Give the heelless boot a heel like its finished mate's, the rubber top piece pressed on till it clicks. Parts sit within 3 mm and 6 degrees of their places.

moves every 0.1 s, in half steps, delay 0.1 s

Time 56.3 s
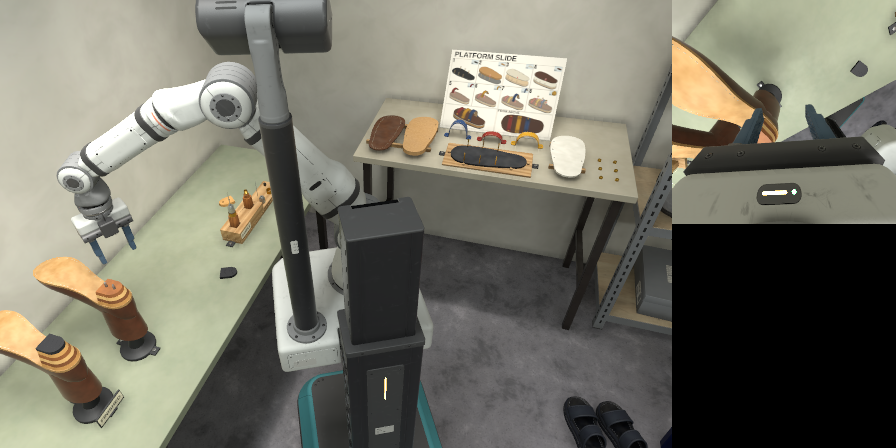C541 R364696462500600499579500561060e448599460

R530538611500542500500
R530538611500544500500
R530540611502544499500
R529540609502544499500
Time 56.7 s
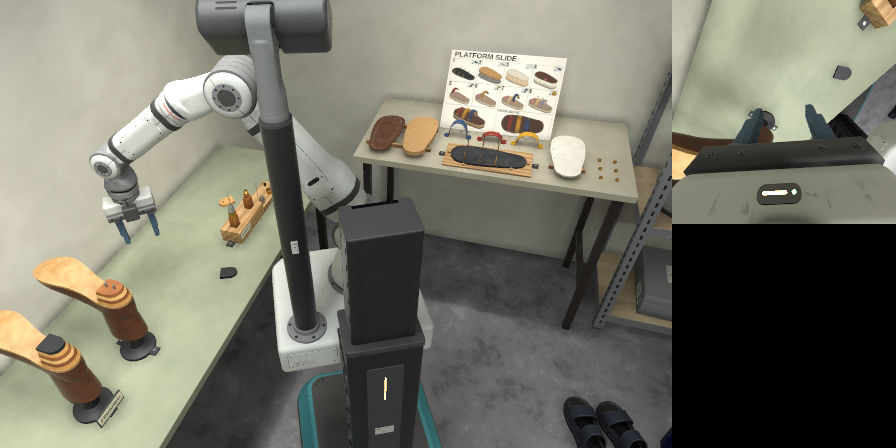C541 R369704484500600499594500535060e449599470

R529540609500542500500
R529540609500542500500
R529542609502542499500
R528542607502544499500
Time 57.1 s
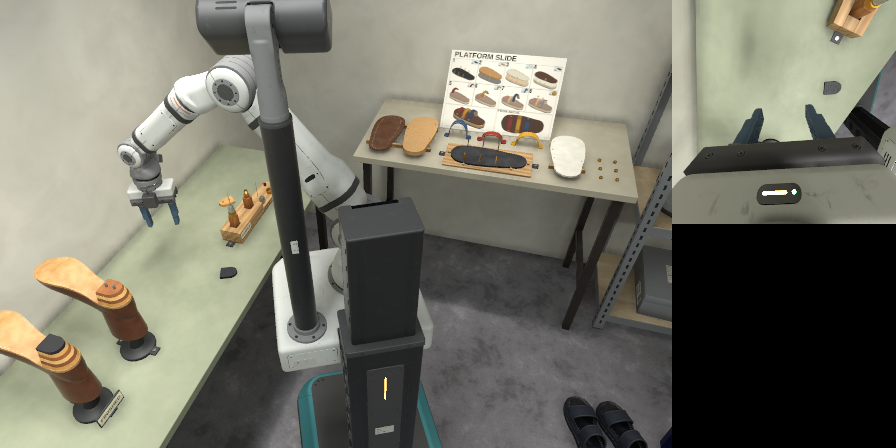C541 R375712506500600499600500506060e448602480

R529542609500542500500
R529542609500542500500
R529542609502542499500
R530542606502542499500
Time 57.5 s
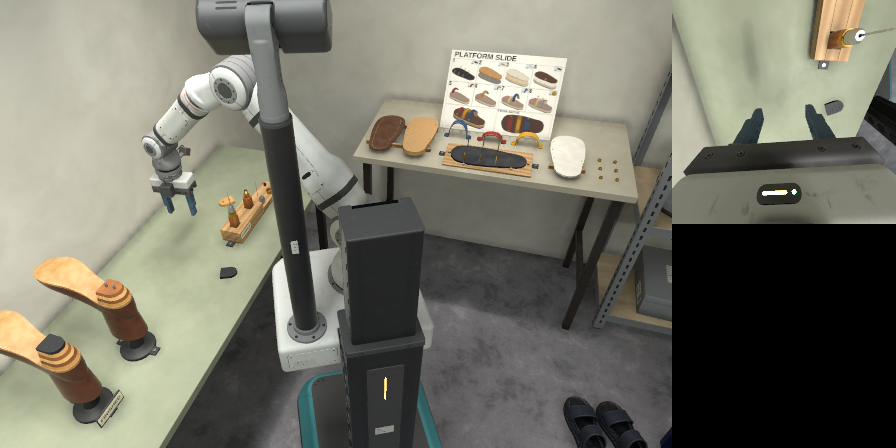C541 R381721528500600499597499476060e446607492

R530544606501542502500
R528546607501542502500
R528548607502542499500
R529550605502540499500
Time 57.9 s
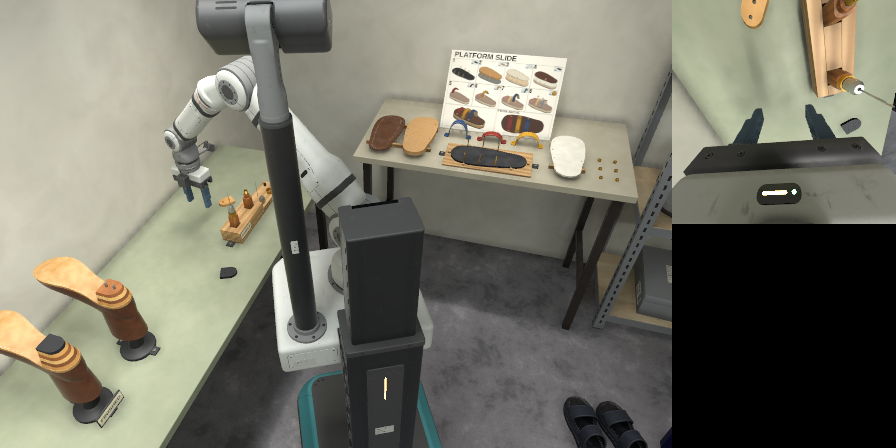C541 R386730550500600499586500449060e445615505

R528556601500540500500
R527560599500540500500
R525564593502538499500
R523562583502532499500
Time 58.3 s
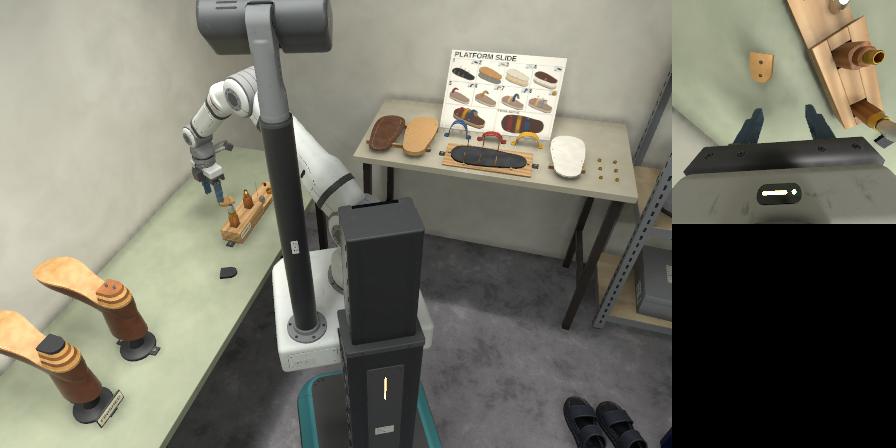C541 R392741570500600499568499427060e445627518

R516552560503524501500
R511540539501516502500
R505526517
R503516507500504500500
